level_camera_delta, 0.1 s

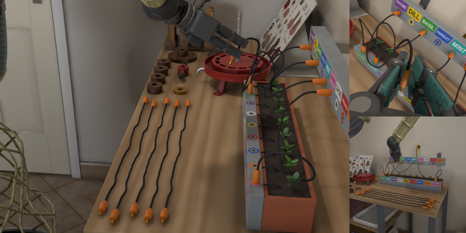R 151 376 1144, 80 54 25, 36 -9 -93, 13. Base. Camera 642, 0 45 89, 100 0 0

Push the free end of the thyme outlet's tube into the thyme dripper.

R519495527514507479487 B500500500
